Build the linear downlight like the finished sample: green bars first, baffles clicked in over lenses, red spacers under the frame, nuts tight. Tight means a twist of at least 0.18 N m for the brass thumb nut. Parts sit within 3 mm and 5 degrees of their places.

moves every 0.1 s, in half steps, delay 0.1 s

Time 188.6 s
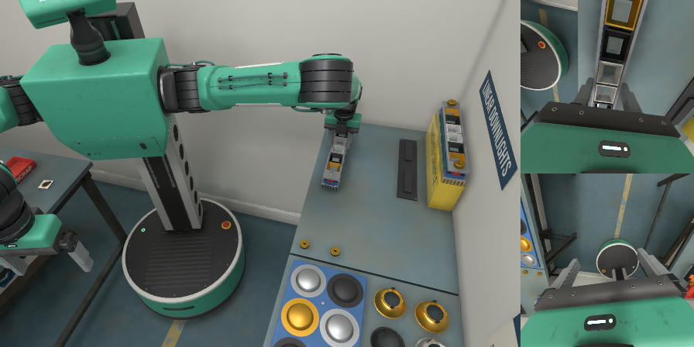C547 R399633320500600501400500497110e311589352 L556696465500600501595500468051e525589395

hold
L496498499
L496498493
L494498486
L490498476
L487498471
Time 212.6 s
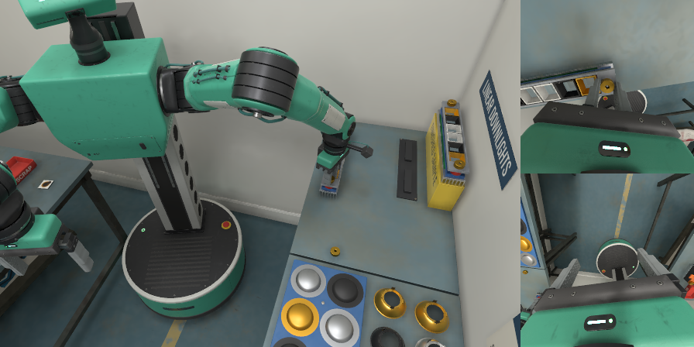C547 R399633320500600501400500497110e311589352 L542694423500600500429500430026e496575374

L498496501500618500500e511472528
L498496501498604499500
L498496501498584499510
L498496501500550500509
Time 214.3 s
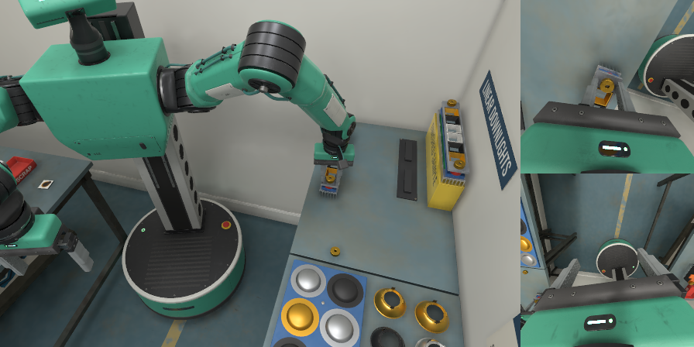C547 R399633320500600501400500497110e311589352 L542694424500600500400500507035e499569381

L499498502500390500500
L499498502500382500500
L499498502500380500500e487528473
L498498501500380500500
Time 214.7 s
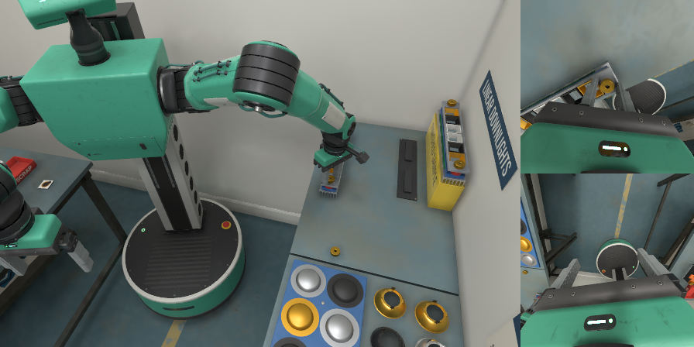C547 R398633320500600501400500497110e311589352 L543694423500600500422500437035e496575375

L497498503498380499500
L497498503498378499500
L499498502499378502500e494522484
L499498502499380502500
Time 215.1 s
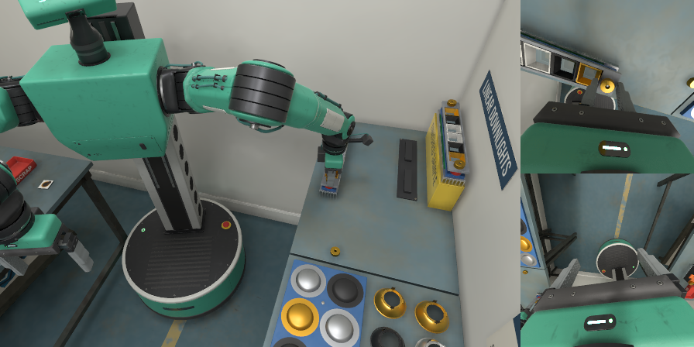C547 R398633320500600501400500497110e311589352 L542694424500600500497500400035e494580371

L498498501500382500500
L498498501500380500500
L498498501500380500500e493516490
L499498502498380499500
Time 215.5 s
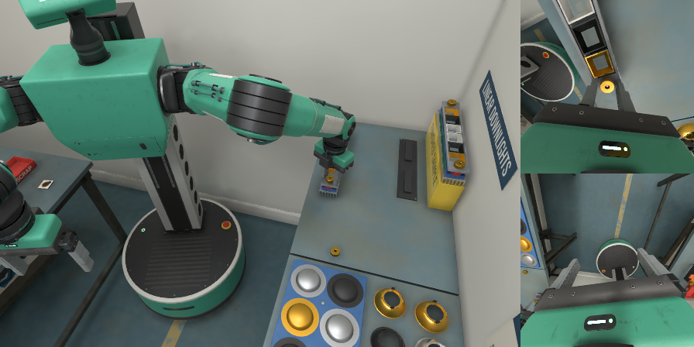C547 R399633320500600501400500497110e311589352 L542694423500600500574500433035e492584368

L499498504498380499500
L497498503500380500500
L498498501500380500500e493514490
L498498501500380500500
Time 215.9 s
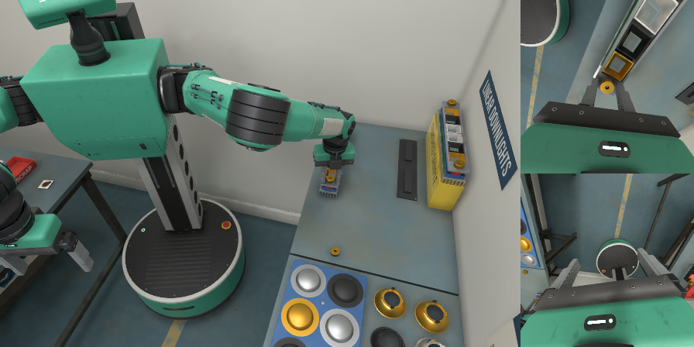C547 R399633320500600501400500497110e311589352 L542694424500600500599500513035e492587366

L498498501499380502500
L499498502499380502500
L499498502500378500500e495510494
L498498501500380500500
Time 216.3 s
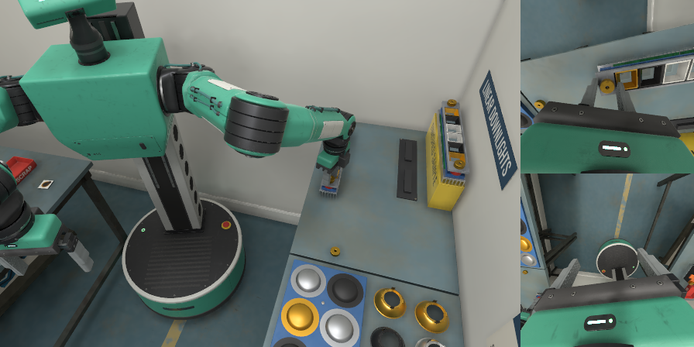C547 R398633320500600501400500497110e311589352 L542694423499600500555500584035e491590364

L498496501500382500500
L499496502500396500500
L499498502500416500488
L498500501500450500500
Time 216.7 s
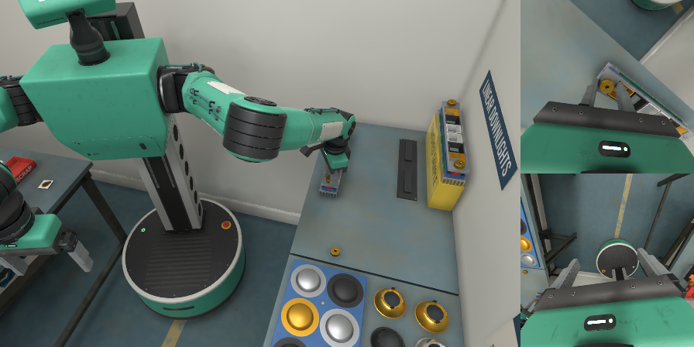C547 R398633320500600501400500497110e311589352 L542694423500600500476500597035e490592363

hold
hold
L498498501500508500497
L498498501500534500500e499494502
